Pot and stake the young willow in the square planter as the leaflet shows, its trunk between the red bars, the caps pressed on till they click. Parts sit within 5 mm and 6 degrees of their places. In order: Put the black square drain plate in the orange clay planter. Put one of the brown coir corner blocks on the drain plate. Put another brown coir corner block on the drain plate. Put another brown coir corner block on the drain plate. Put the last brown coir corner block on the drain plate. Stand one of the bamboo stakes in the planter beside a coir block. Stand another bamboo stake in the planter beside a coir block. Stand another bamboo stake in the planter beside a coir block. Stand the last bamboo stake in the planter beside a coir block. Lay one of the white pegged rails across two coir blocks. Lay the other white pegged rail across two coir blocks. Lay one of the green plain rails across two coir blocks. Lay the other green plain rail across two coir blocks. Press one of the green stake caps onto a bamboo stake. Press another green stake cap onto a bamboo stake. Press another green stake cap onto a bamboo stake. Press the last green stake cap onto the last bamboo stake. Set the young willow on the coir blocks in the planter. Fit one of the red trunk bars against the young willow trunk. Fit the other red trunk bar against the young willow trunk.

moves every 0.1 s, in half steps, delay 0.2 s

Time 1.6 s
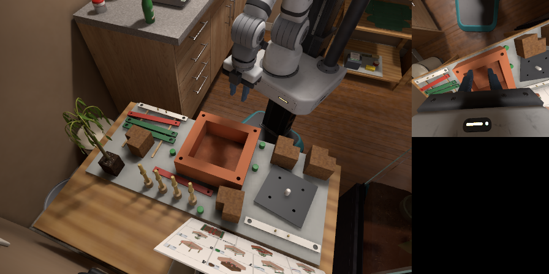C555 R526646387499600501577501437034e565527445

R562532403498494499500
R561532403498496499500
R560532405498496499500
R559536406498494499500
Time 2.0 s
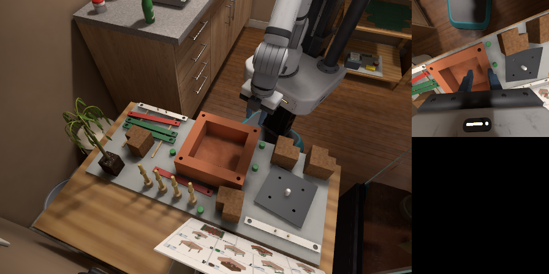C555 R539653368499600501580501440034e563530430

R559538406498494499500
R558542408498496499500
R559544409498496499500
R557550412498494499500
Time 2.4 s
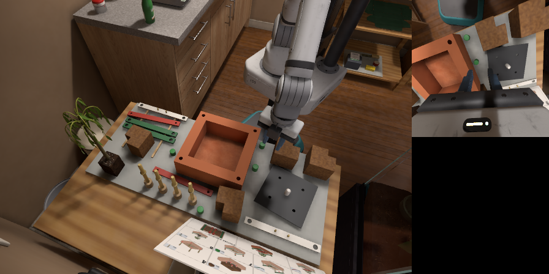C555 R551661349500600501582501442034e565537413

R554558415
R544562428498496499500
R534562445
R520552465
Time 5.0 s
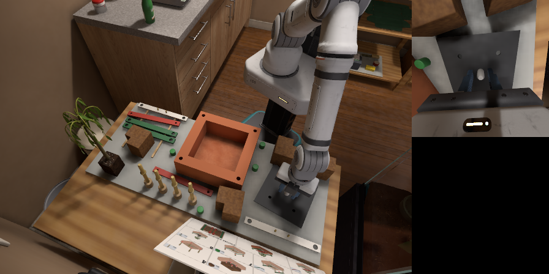C555 R564693327500600500584500446029e569560383

hold
hold
hold
hold
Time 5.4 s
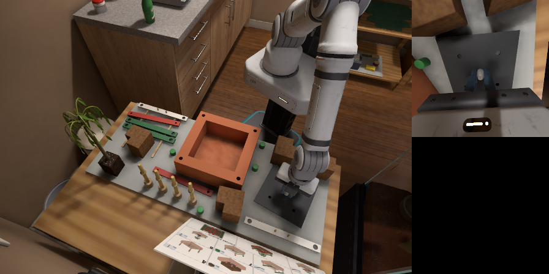C555 R564693327500600500584500446015e569560383

R500484500
R500464500
R500432500
R499408502
R488394508
R475396519500498500500
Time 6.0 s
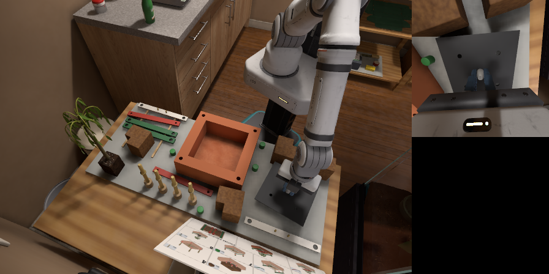C555 R564683327500600500584500446015e569553390

R450414534500494500500
R427438547500492500500
R413466558501492498500
R407484562502492501500
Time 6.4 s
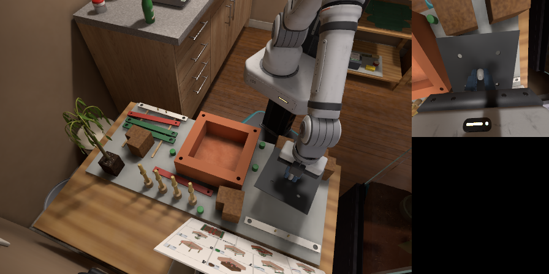C555 R557664332500600499586500449015e565543403

R405494565502492501500
R403496564502490501500
R403498564500490500500
R403498564500490500500
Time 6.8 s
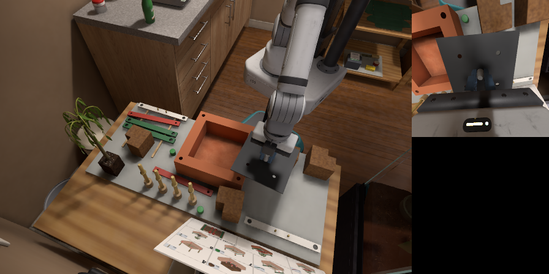C555 R538661345500600500589500454015e557539411

R405502565500492503500
R409508560500492503500
R425522550502492501500
R445534538502494501500
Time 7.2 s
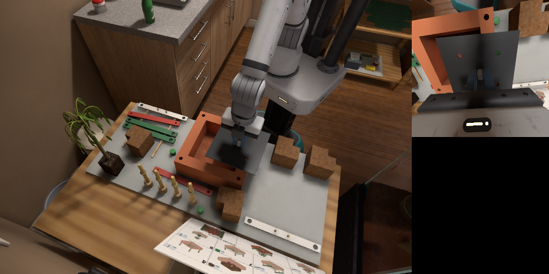C555 R518661359500600499592500460015e550538418

R468536521
R488528508
R497514500500500500500
R500504500
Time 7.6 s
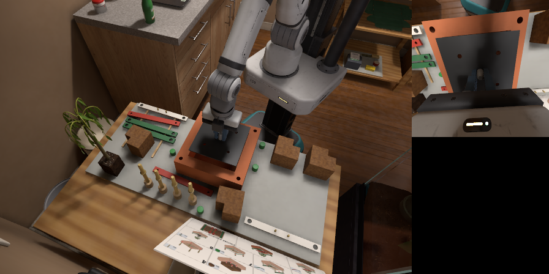C555 R508667366500600500593500463015e544540416

hold
hold
hold
R500508500
R500516500
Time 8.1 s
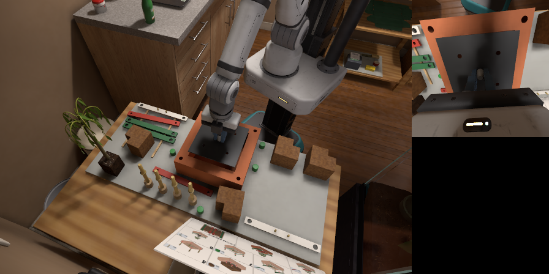C555 R508668366500600500593500463015e544540416

R500518500500498500500
R500514500
R502514501
R502516501
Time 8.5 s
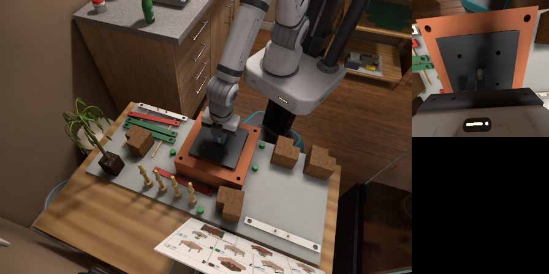C555 R508671366500600500593500464015e542542414

R500516500
R500516500
R500524500
R500536500
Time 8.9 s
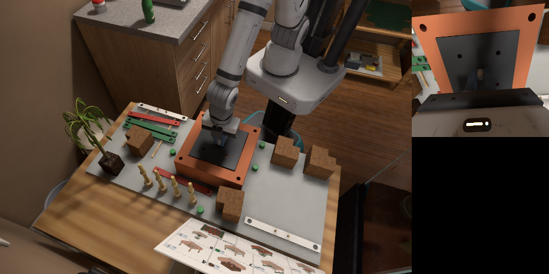C555 R508675366500600500593500464015e541543412

R500546500
R500546500
R502544501
R502540501
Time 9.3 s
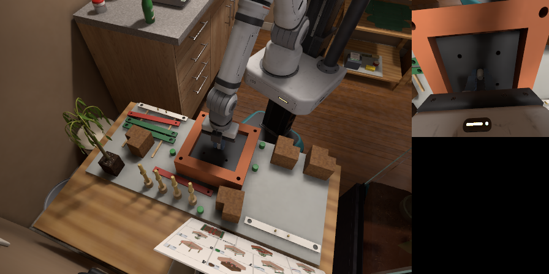C555 R508683366500600500593500464015e537548407

R500528500
R500518500
hold
hold
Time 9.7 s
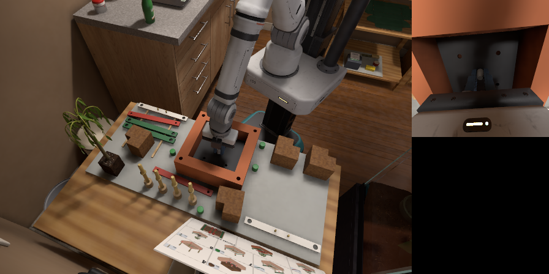C555 R508690366500600500593500464015e535552404

R500500500
hold
R500500500499500502510
R500500500500500500509
hold
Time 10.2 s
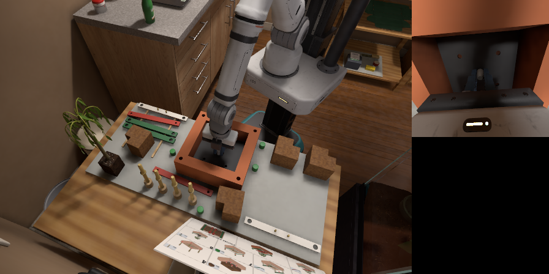C555 R508691366500600500593500464015e535552403

hold
R500496500
R500484500
R501468498499500502540
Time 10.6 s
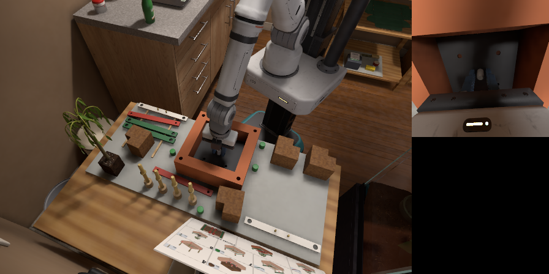C555 R508691366500600500593500464025e535552403

R504440482500500500540
R507420462500498500540
R510420436500496500540
R513434416500496500500
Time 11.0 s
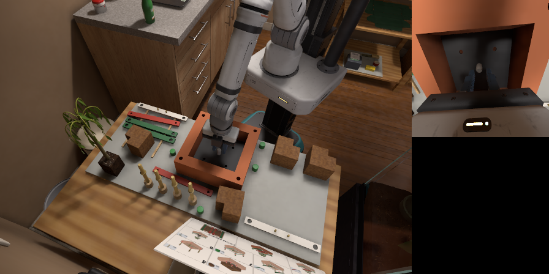C555 R508680362499600499593500464035e540547408

R516448400500494500500
R516460393501494498500
R516468390500494497500
R516476387498494499500
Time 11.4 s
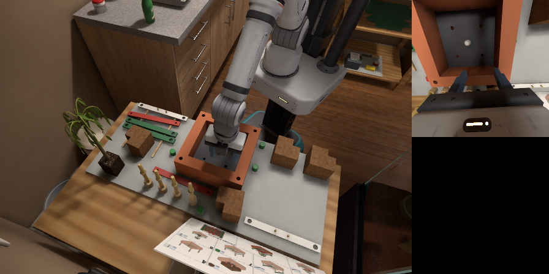C555 R511668342499600500595500468066e544548403

R518482387499492502500
R519490390500492500500
R515504404500494500500
R511518425498496499500
